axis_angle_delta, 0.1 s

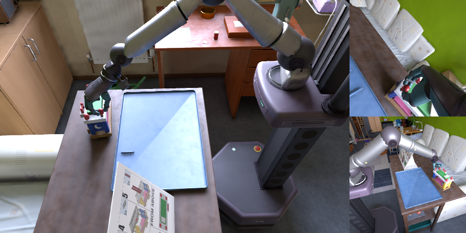R 747 60 160, 4 2 -100, 92 40 4, 13, tips 15 32 124, 24 60 125, 7 60 125, -10 41 62, -22 40 57. Base. Camera 478 681 872, -1 -63 -77, -100 2 -1

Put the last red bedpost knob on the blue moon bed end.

position: 0.1 0.1 0.0; rotation: -0.94 0.33 0.00 1.6; gripper: 0.0; thumb: 0.1 0.5 -0.1; index: -0.1 -0.3 -0.1; middle: -0.1 -0.2 -0.1; ring: 0.0 0.1 -0.2; little: 0.1 0.1 -0.2
base: 0.0 0.0 0.0
